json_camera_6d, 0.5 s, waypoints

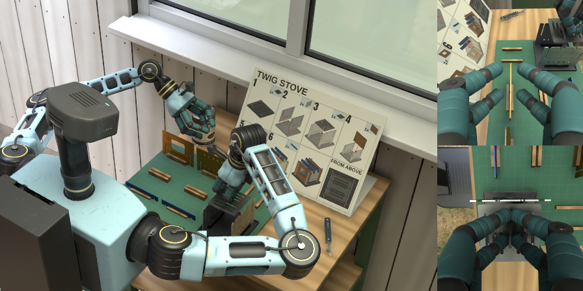R 19 124 1808, -23 63 74, 55 -54 64, 0, tips 19 -5 130, 19 8 130, -19 8 131, -19 -8 131. L -39 -47 1934, 68 73 5, -55 56 -62, 15, tips 19 16 131, 19 -16 131, -19 -16 131, -19 16 131. Base. Camera 1415, 2 -76 -65
{"right": {"position": [0.019, 0.124, 1.808], "rotation": [-0.800, -0.556, 0.226, 0.553, -0.537, 0.637], "gripper": 0.000, "thumb": [0.019, -0.005, 0.130], "index": [0.019, 0.008, 0.130], "middle": [-0.019, 0.008, 0.131], "ring": [-0.019, -0.008, 0.131]}, "left": {"position": [-0.039, -0.047, 1.934], "rotation": [0.478, -0.393, -0.785, -0.550, 0.563, -0.617], "gripper": 0.015, "thumb": [0.019, 0.016, 0.131], "index": [0.019, -0.016, 0.131], "middle": [-0.019, -0.016, 0.131], "ring": [-0.019, 0.016, 0.131]}, "base": [0.000, 0.000, 0.000]}

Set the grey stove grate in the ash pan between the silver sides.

{"right": {"position": [0.019, 0.151, 1.830], "rotation": [-0.800, -0.556, 0.226, 0.553, -0.536, 0.638], "gripper": 0.000, "thumb": [0.019, -0.003, 0.129], "index": [0.019, 0.004, 0.129], "middle": [-0.019, 0.002, 0.129], "ring": [-0.019, -0.004, 0.129]}, "left": {"position": [-0.039, -0.048, 1.934], "rotation": [0.478, -0.394, -0.785, -0.550, 0.563, -0.617], "gripper": 0.015, "thumb": [0.019, 0.016, 0.131], "index": [0.019, -0.016, 0.131], "middle": [-0.019, -0.016, 0.131], "ring": [-0.019, 0.016, 0.131]}, "base": [0.001, 0.001, 0.000]}
